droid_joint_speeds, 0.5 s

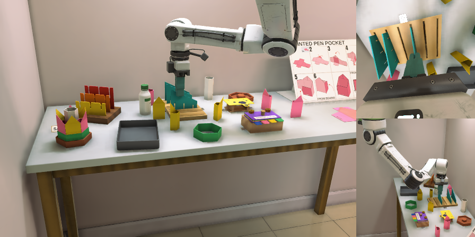R joints -93 -53 80 108 53 -93 -30, 720 -251 80, -1 0 -100, -80 60 1, 2. Torso joints 440. Base. Camera -3 646 443, 58 -72 -38, -77 -63 1

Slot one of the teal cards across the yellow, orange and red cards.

[0.00, -0.03, 0.04, 0.05, 0.04, -0.05, 0.02, 1.00, 0.000, 0.000, 0.000, 0.000]
